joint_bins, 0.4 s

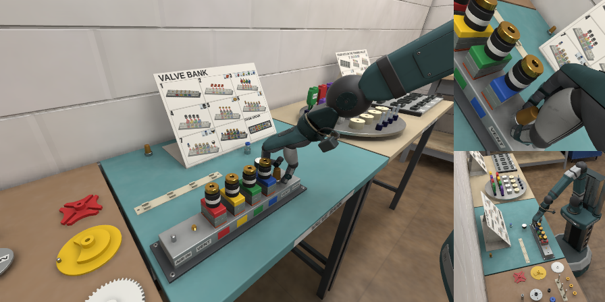R joints 4 -1 128 16 0, 509 -16 53, 0 0 -100, 100 -7 0, 13, tips 15 25 124, 15 64 125, 7 43 73. Torso joints 472. Base. Camera 405 422 360, 43 -77 -47, -88 -47 -2

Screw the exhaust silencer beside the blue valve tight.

128 128 128 128 128 0 129 139 125 130 119 125 128 128 124 128 128 128 128
